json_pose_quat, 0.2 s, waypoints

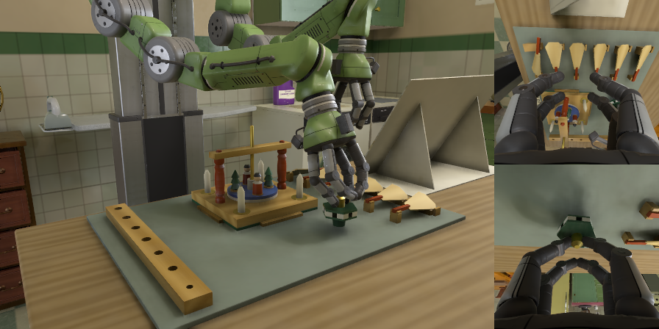R 653 58 78, 42 4 -91, -8 100 0, 11, tips 19 -13 146, 18 15 146, -18 6 142, -18 -5 142. L 478 227 173, 0 -7 -100, 100 0 0, 38, tips 18 27 147, 18 -27 147, -18 -27 147, -18 27 147. Base. Camera 1112 -437 309, -82 52 -25, 54 84 -1
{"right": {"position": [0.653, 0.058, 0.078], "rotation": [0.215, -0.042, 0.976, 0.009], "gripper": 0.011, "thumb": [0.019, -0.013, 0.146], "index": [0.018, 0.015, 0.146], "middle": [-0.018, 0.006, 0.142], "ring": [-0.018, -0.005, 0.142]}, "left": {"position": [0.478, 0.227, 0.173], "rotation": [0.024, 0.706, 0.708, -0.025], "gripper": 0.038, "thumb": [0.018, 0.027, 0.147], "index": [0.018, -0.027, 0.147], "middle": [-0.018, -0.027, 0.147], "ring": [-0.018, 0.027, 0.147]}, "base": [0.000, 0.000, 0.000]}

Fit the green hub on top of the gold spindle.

{"right": {"position": [0.626, 0.052, 0.108], "rotation": [0.215, -0.033, 0.976, 0.006], "gripper": 0.000, "thumb": [0.019, -0.006, 0.143], "index": [0.018, 0.006, 0.142], "middle": [-0.018, 0.006, 0.143], "ring": [-0.018, -0.005, 0.143]}}
